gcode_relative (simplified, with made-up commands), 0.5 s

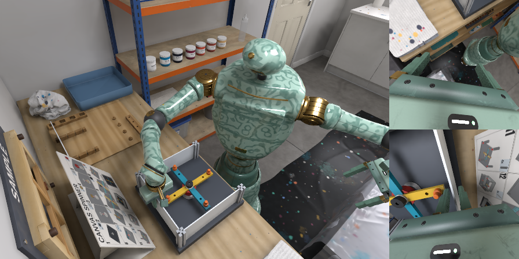R 606 -213 115, 0 0 -100, 88 -48 0, 22. L 361 411 274, 15 -54 -83, -96 -27 1, 110. Base. Camera 986 64 934, -68 -26 -68, -40 92 4

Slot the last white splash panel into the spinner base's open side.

T1 G91 G1 X-0.4 Y-1.1 Z38.7 A0.5 B-0.1 C0.0 S21.5
